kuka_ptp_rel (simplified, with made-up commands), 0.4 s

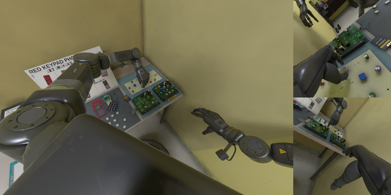R joints -66 131 16 134 -42 -33 127, 329 -148 905, 19 23 -95, 63 72 30, 96, tips 15 -12 123, 21 106 124, 4 106 125, -13 107 122, -28 104 102. L joints 70 40 -88 55 119 -84 -112, 477 276 839, 0 0 -100, 50 87 0, 14, tips 15 -26 125, 15 -68 125, 7 -43 74, -10 -41 66, -21 -39 59. Torso joints 346. Base. Head 26 57. Camera 59 31 1423, 48 24 -85, 44 -90 0

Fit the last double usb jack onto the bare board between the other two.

R: PTP_REL {A1 0.05, A2 0.02, A3 -0.01, A4 0.02, A5 0.03, A6 0.00, A7 0.00}
L: PTP_REL {A1 -0.65, A2 -0.92, A3 -0.12, A4 -1.63, A5 -0.03, A6 -0.04, A7 -1.38}
L: GRIP(7.6)
L: SET_thumb({thumb_x -0.1, thumb_y -6.1, thumb_z 0.0})
L: SET_index({index_x -0.9, index_y 3.9, index_z 0.1})
